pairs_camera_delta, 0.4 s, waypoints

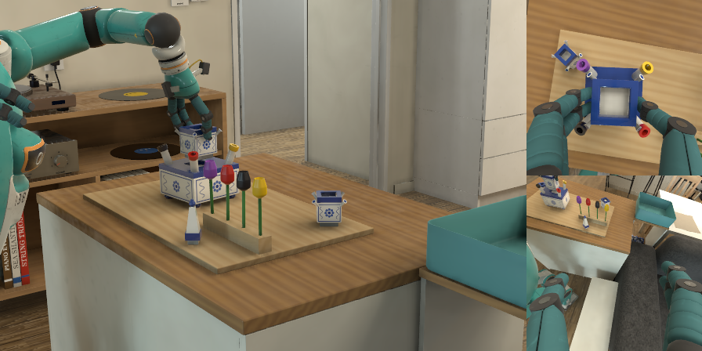R -357 -77 1099, 62 51 59, 71 -5 -70, 126, tips 0 -75 146, 12 74 147, -12 74 147. L -144 -97 1819, 26 85 46, 66 19 -73, 52, tips 0 35 145, 12 -34 147, -12 -34 147. Base. Camera 537, -2 -97 -26

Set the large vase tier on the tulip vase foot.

R: position x=+0 y=+0 z=+0 | L: position x=+0 y=+17 z=+3 rotation rx=-0.4 ry=-0.4 rz=-0.3 grip=-14 thumb thumb_x=+0 thumb_y=-20 thumb_z=-5 index index_x=+0 index_y=+17 index_z=-3 middle middle_x=+0 middle_y=+17 middle_z=-3 | base forward=+0 left=+0 turn_left=+0.0
